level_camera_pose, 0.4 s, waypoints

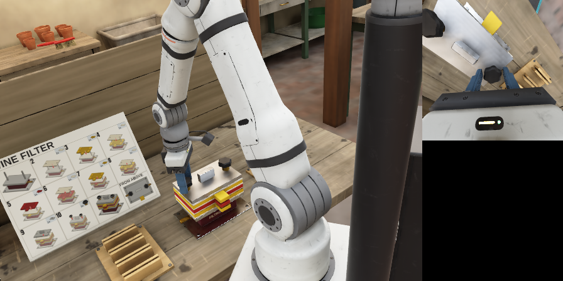R -157 623 822, 0 100 0, -14 0 -99, 47. Base. Camera 771, -7 52 85, 99 14 0
R461656455500600500486500401047 B500500500

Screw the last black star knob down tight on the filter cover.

R461656455501600499571499429047
